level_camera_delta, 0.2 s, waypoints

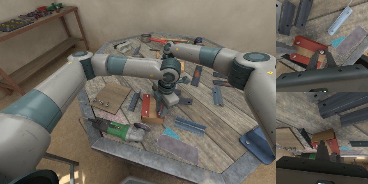R 89 522 467, -32 83 -45, 81 0 -59, 0. L 111 519 342, 0 100 0, 41 0 -91, 30. Base. Head 11 47. Camera 599, 0 73 68, 100 0 0

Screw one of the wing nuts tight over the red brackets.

R500508500502499500500 L500500501501501500470 B500500499 E499500
